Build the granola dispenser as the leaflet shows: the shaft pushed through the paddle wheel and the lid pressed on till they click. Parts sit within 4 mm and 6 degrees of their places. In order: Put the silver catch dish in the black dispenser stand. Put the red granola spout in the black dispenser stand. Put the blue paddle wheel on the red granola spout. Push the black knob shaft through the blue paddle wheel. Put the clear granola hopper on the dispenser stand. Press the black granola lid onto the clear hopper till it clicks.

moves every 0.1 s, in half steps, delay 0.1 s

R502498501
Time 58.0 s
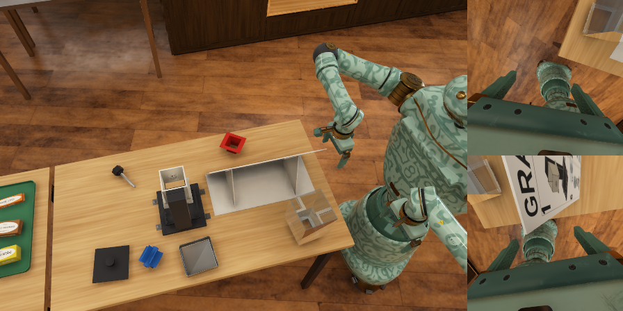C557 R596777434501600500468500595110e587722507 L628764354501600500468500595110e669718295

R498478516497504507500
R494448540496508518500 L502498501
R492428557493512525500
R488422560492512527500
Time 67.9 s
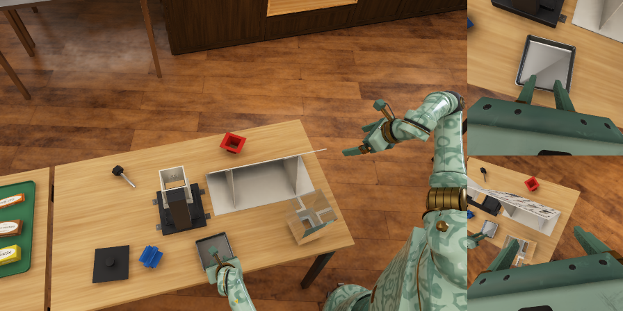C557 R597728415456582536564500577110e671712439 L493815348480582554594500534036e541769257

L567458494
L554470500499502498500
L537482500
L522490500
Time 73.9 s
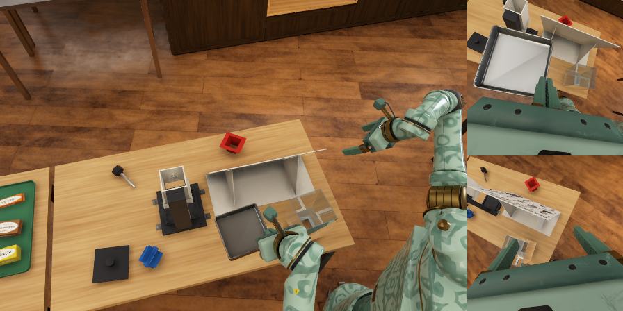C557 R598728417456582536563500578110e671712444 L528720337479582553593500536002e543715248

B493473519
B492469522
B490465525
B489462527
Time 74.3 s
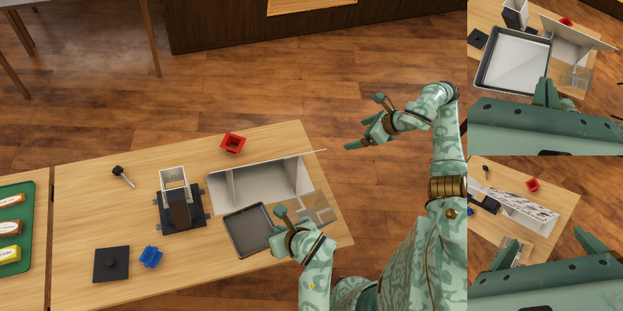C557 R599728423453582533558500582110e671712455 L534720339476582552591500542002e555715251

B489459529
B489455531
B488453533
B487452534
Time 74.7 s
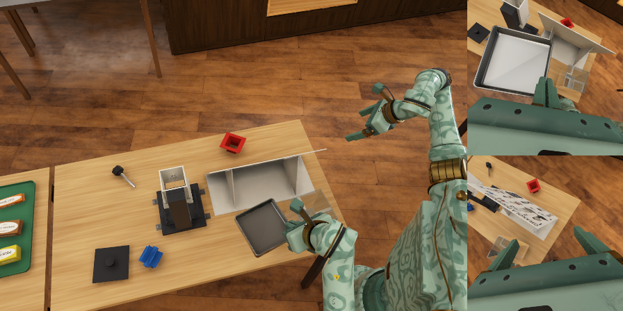C557 R600728433451582528550500587110e668712472 L543720343471582549586500550002e573715258

B487450535
B487449536
B487450536
B487450535
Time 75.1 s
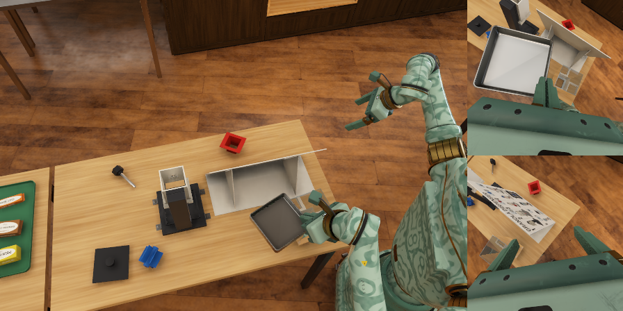C557 R600728444448582523540500592110e664712490 L553720349466582546581500559002e592715267

B487451535
B488452534
B488454532
B489457530
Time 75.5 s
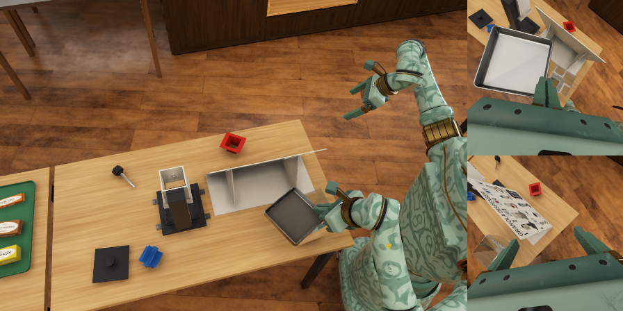C557 R599728455446582517530500595110e657712507 L563720355461582542574500567002e609715278

B490459529
B490463527
B491467523
B492471520
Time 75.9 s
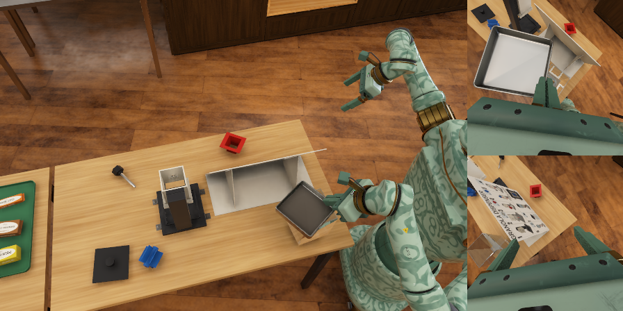C557 R597728464444582512522500598110e651712520 L569720361458582538568500574002e622715288

B493475518
B494479515
B495484511
B497490507
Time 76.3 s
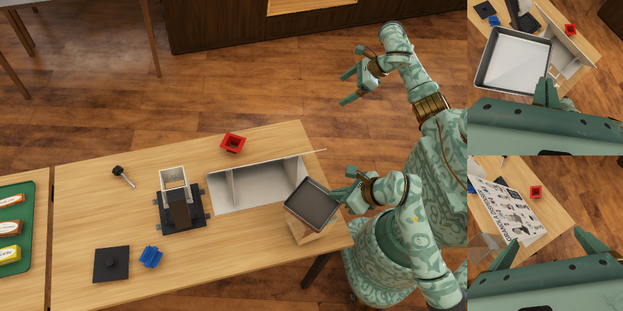C557 R596728469444582509517500599110e647712527 L573720365456582536564500577002e629715294

B499495503
B500498501
B499497502
B499495504
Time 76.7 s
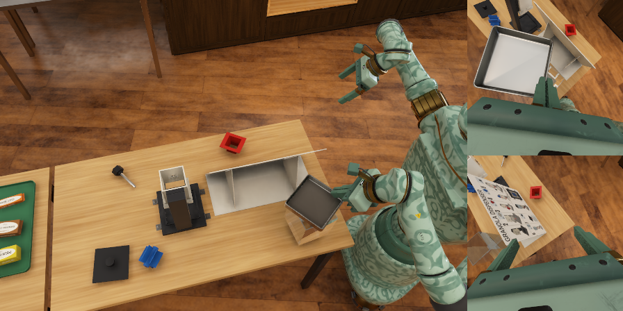C557 R595728470444582509516500599110e646712528 L574720366455582536563500577002e630715295

B499492506
B498489507
B498486509
B497483511
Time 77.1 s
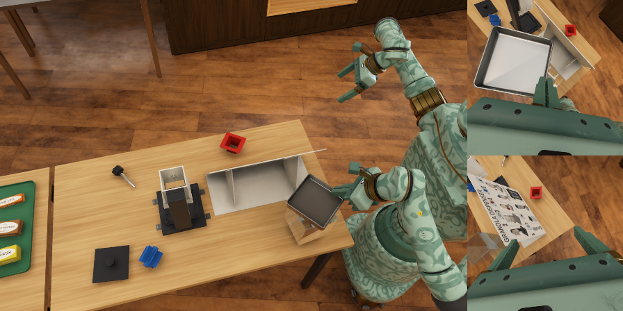C557 R594728472444582508514500599110e644712532 L575720368455582535562500579002e632715298

B496480513
B496477515
B496475517
B496473519
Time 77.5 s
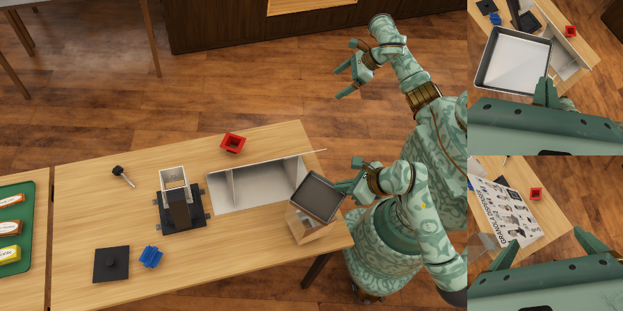C557 R592728476443582506510500599110e640712537 L577720371454582533559500581002e636715303

B496470520
B495467522
B494465523
B494463524
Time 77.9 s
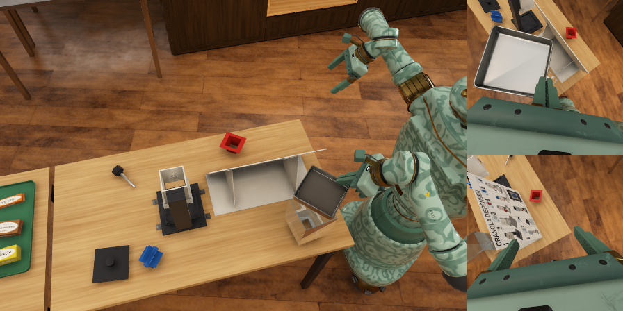C557 R588728483443582502503500600110e630712549 L579720377451582530553500585002e645715315

B494461526
B494458528
B494456529
B494455530
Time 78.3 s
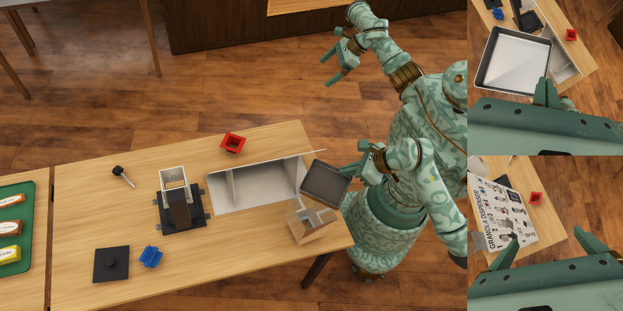C557 R582728491443582497495500600110e618712561 L582720385449582526546500589002e653715329

B493454531
B493452532
B493450533
B492449534
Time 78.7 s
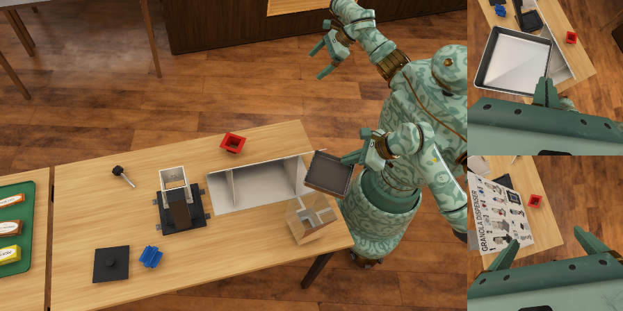C557 R574728500444582492486500599110e603712573 L585720395447582521537500593002e660715346

B492448535
B493447535
B492446536
B492445536
